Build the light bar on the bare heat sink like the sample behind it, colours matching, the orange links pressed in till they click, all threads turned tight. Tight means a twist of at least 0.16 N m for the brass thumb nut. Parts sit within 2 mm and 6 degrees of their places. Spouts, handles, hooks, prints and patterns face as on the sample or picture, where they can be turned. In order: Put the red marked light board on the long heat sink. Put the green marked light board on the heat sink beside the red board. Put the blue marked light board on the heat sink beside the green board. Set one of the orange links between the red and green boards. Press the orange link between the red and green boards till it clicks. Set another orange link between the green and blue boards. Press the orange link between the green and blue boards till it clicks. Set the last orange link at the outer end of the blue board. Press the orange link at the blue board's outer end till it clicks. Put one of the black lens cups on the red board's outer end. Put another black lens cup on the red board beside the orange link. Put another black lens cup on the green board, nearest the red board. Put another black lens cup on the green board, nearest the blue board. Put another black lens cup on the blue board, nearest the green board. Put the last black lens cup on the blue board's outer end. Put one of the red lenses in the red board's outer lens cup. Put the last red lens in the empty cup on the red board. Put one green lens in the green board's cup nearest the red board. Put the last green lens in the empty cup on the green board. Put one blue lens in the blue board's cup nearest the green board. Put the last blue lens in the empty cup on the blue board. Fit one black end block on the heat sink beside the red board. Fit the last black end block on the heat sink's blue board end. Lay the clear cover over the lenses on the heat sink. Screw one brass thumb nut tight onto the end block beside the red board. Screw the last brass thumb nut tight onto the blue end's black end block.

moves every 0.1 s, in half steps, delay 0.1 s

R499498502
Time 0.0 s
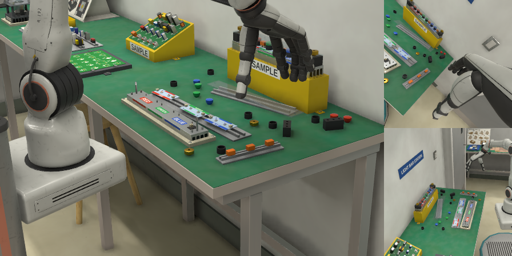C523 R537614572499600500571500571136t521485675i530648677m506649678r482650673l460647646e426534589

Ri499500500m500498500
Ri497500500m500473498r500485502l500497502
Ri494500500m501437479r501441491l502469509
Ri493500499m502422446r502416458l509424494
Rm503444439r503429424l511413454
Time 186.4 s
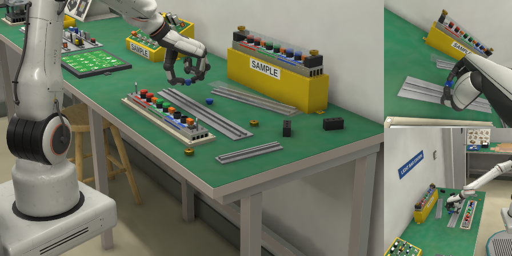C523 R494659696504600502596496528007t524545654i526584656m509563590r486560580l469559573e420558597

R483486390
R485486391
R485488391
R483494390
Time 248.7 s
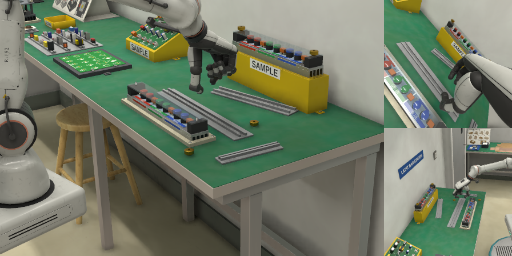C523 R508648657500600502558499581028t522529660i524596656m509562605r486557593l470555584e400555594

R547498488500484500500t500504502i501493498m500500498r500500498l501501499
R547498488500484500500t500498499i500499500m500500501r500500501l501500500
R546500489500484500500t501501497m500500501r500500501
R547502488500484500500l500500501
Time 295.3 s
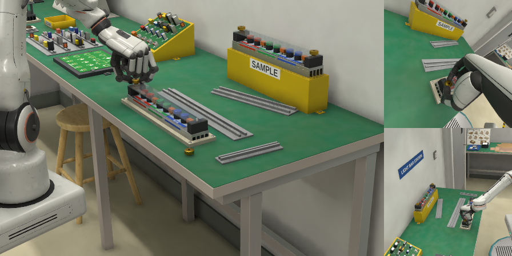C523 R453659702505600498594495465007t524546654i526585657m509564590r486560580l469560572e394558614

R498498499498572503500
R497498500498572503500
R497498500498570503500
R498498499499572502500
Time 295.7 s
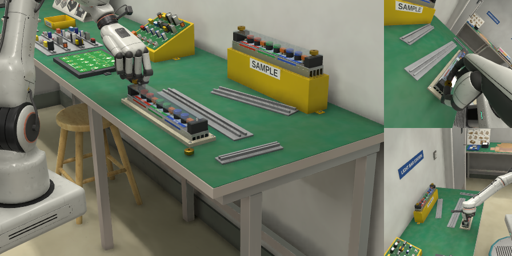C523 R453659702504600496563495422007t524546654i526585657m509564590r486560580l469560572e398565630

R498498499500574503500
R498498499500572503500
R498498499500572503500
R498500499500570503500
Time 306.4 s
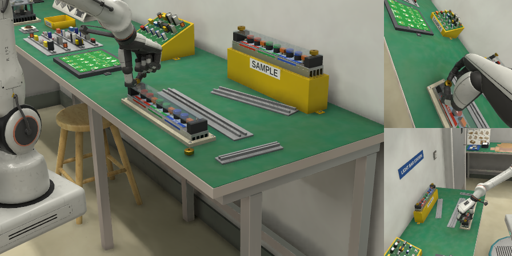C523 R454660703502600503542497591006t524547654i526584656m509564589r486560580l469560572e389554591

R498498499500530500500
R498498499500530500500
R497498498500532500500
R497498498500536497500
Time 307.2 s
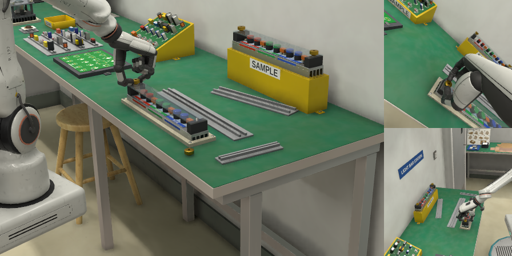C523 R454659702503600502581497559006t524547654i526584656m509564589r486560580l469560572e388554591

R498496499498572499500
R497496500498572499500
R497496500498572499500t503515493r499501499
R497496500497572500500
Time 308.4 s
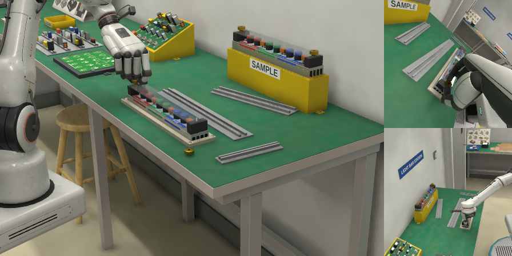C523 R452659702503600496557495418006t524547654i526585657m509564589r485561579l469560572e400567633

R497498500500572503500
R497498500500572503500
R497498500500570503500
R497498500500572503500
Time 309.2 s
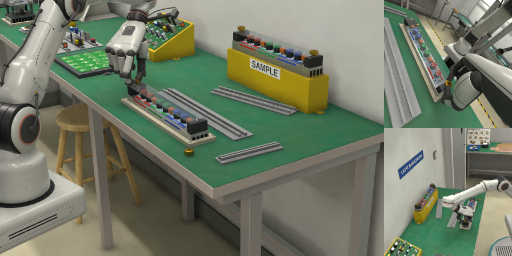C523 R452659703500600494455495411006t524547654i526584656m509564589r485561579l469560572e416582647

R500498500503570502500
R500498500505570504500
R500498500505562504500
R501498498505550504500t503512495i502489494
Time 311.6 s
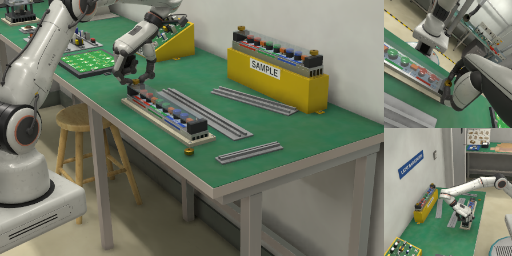C523 R452659703496600498418496442011t525543654i525590656m509561603r486557592l469556583e422581643

R497500498497412500500t499498501
R498502496496406499500r500500501
R498500496497404498500
R499500494498404499500
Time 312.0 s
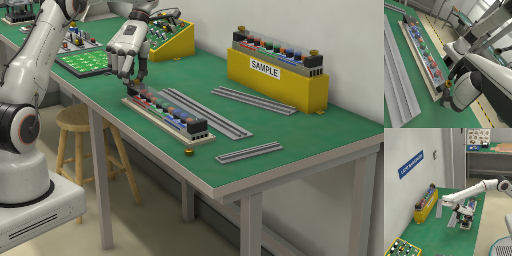C523 R452659703498600496468496405016t525540655i524593657m509562605r486557594l470556585e415580646

R501498496498404499500t499500500
R502498497498402499500t500501499i500499500
R501498496500404500500t500502499
R501496496501404498500
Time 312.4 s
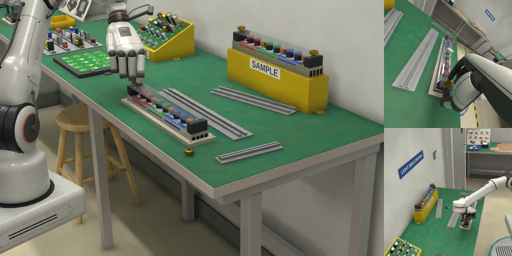C523 R452659702501600495539495408016t524540655i524593656m509562606r486557594l470556585e403571638

R501496496501404498500
R500496497501404498500
R501496498503406500500
R501496496503406500500
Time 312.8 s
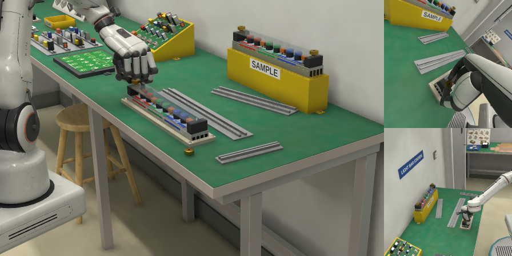C523 R453659702503600496590496457015t524541655i524592656m509562606r486557594l470556585e395560620

R501498496503406500500
R502498497503412500500
R502498497503420500500
R502498497504428501500
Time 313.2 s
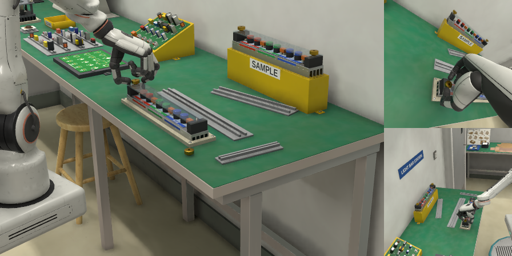C523 R454659702504600498597497524015t524541654i524592656m509562606r486557594l470556585e391555600

R501498498504440501500
R501498498504456498500
R501498498503466500500
R503498500502470501500
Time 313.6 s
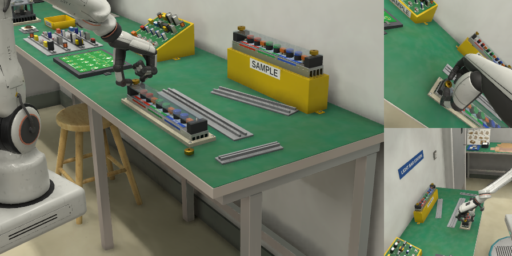C523 R454659702504600500576497564014t524541654i524592656m509562606r486557594l470556585e388554591

R504498498502470501500
R504498498503470500500i500499500
R504500498503470500500
R503500500502470501500
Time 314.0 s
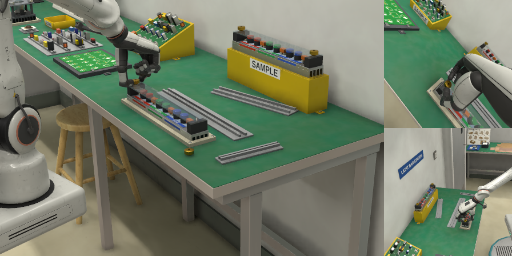C523 R454659702503600501559497580014t524541654i524592656m509562606r486557594l470556585e388554590

R501498498502470501500
R501500498502470501500
R501500498502470501500
R501500498499470502500
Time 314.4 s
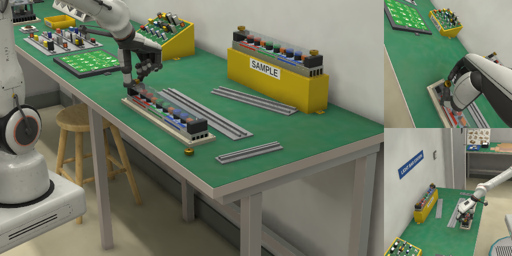C523 R454659702503600503539496592014t524542654i524592657m509562606r486557594l470556585e389554591

R500500500499468502500t500499501
R500500500502460501500
R502498501502454501500
R502500501500450503500
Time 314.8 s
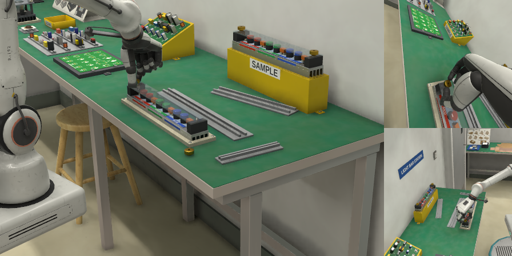C523 R454659703502600503514497599014t524542654i524592657m509562606r486557594l470556585e392555595

R500500500500444503500
R498500499500432503500
R498502499499420502500
R500502500499410502500
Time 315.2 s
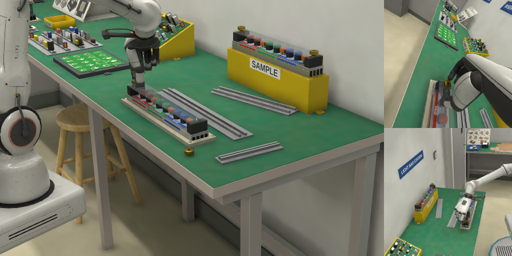C523 R454659703500600504471496596014t524541655i524592657m509562606r486557594l470556585e401556603

R498500499498406503500
R498500499498404503500
R498502499498410503500
R498502499496428502500
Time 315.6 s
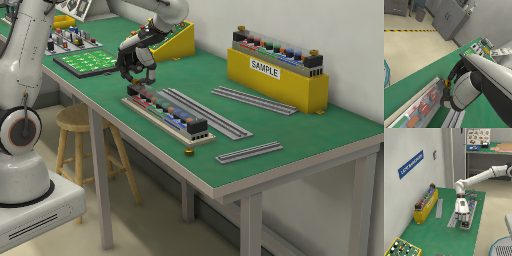C523 R453659704498600504416496555015t524541655i524592657m509562606r486557594l470556585e416564618

R498500499494450501500
R497500498494474501500
hold
hold
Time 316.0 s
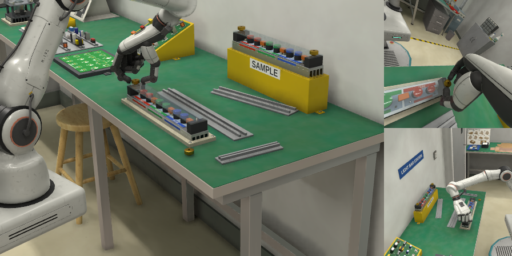C523 R453659704496600502402496518014t524541655i524592657m509562606r486557594l470556585e422570627

Rt500500499
Rt500504500i500497500
Rt501505500i501495500
Rt500504500
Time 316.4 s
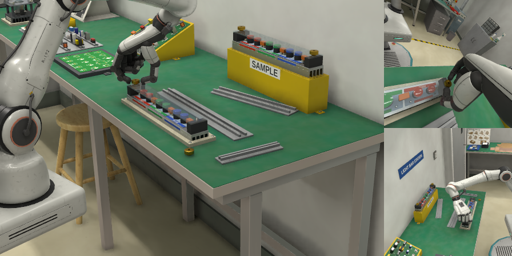C523 R453659704496600501402496518014t524542654i524591657m509562606r486557594l470556585e422571628

Rt500503500i500495500
Ri499500500
Rt500501499i500497499m500500499r500500499l500500499
Rt501506496i502491495m500500496r500500496l500500497
Rt502512494i503485493m500499495l501500496
R501498498500506500500t502513494i503485493m500500495r500500496l501501496
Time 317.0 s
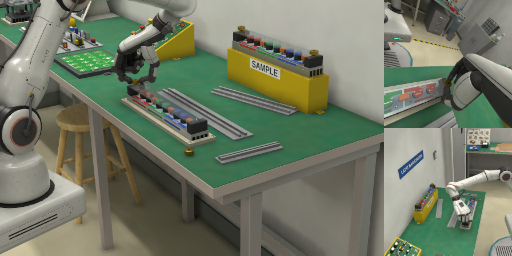C523 R453659704496600501402496518007t524546654i525587656m509562604r486557593l470556584e422571628

R500498497502524501500t502514494i503485493m500500495r500500496l501501496
R501496496502544501500m500500496r500500496
R501496496500560500500m500500496r500501496l501501497
R501496496501570498500i502485493m500500496r500501496l500501497
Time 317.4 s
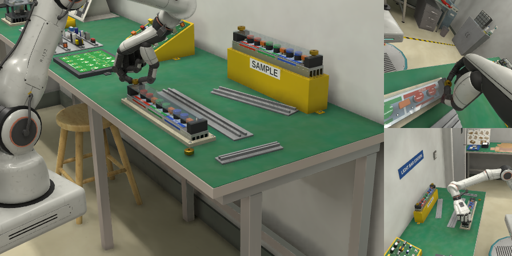C523 R453659704495600501406495535005t524547653i526585656m509562598r486557587l470557579e420568624

R501496496503572500500m500500496r500501496l500501497
R501496496503572500500m500500496r500501496l500501497
R501498496501572498500m500501496r499501496l500501497
R501498496502572497500
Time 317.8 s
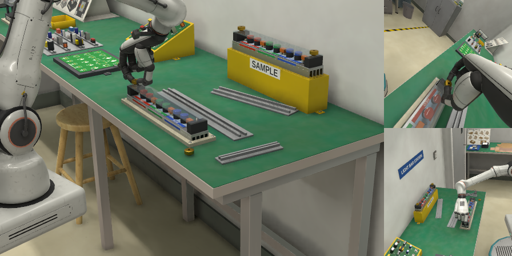C523 R453659703496600502436496577005t524547653i526585656m509562593r486558583l470558575e411561612

R501496496502572497500m500502498r499502498
R501496496502572497500
R501496496502566497500
R501498496502562497500
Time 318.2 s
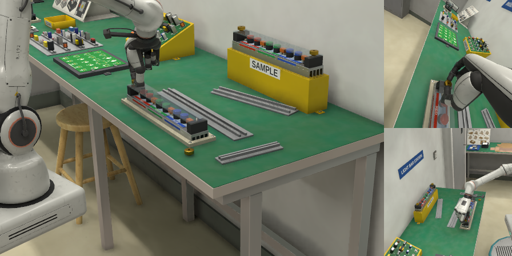C523 R453660703498600502485497599006t524547653i526585656m509564589r485560580l469559573e399556601

R500498497501552496500
R500496497501542496500
R500496497501536498500
R500496497501534498500
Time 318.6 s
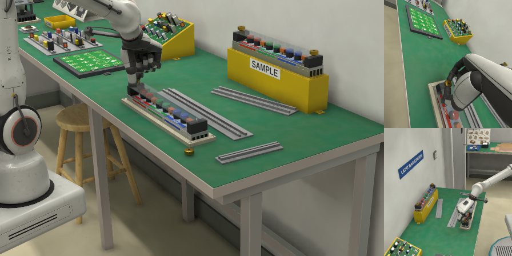C523 R454660703501600503524497597006t523547653i526585656m509564589r485560580l469559573e391555594

R500496497501534498500
R500496497500532500500
R498496499500530500500
R498496499500530500500
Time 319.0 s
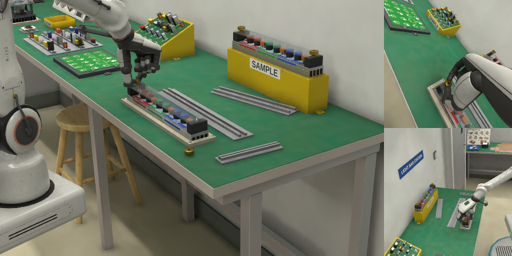C523 R454660702502600503547497588006t523547653i526585656m509564589r485560580l469559573e388554591

R500496497500532500500t505515494r500501499
R498496499500534500500
R498496499498536499500
R498496499498538499500
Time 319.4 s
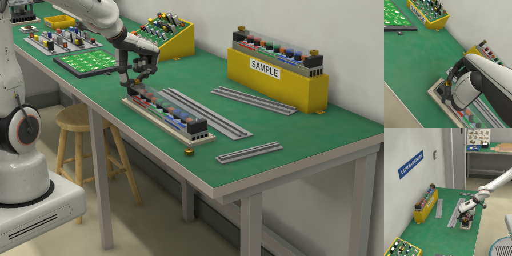C523 R453660702502600502567497574006t522547654i526585656m509564589r486561580l469559573e388554590

R498496499498542499500
R497496498500554500500
R497496498500566500500
R498496499498572499500t507515494
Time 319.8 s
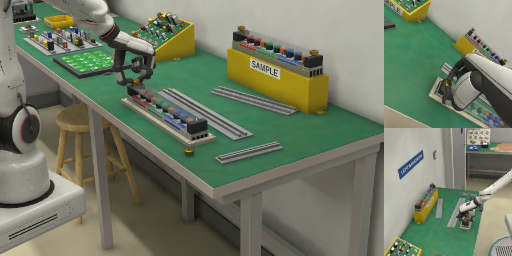C523 R453659702503600501587497549006t521547654i526585656m509564589r486561580l469559573e389554593

R497496498498574499500
R496496499497576500500
R496496499497574500500
R496498499497574500500t509515493i501486493
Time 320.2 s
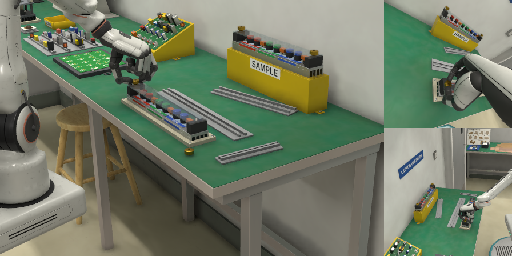C523 R453659702504600500600496498006t521547654i527585656m509564589r486561580l469559573e392556605

R497498498497574500500
R497498498498576503500
R498498503498572503500
R498500503496554502500
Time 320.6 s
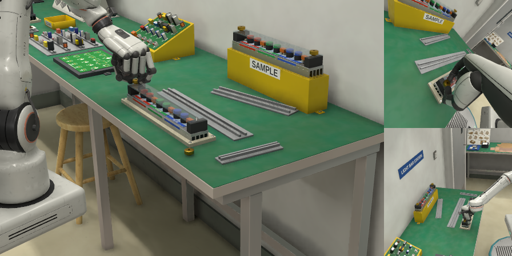C523 R453659701504600498585495447005t521548654i525584656m509564589r486561580l469559573e396561622

R498500503499534502500
R499500502499526502500
R500504500498526503500t506512496i502486494
R502504501498526503500
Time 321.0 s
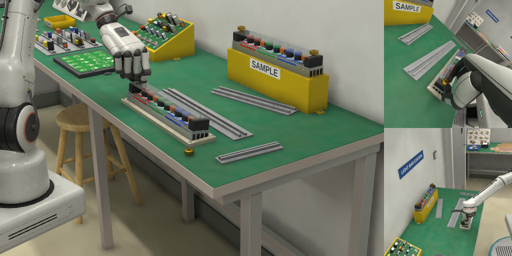C523 R452658702504600497565495424000t524552652i526582655m509564589r486561580l469559573e399565631

R502504501498528503500
R502504501499544502500
R502506501499560502500
R503508500499552504500t501512495i502488494
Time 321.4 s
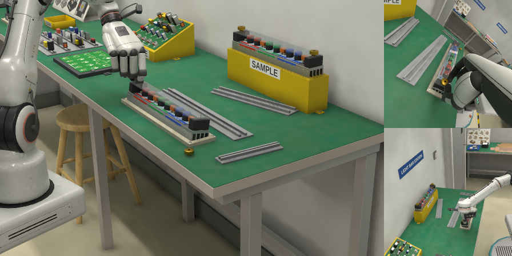C523 R451658702503600496544495410000t525553652i526578654m509564589r486561580l469559573e402569637

R505506496499534504500t501512496i502489495
R505506496500526503500
R505506496500526503500t504513495
R505506496500524503500i502489495
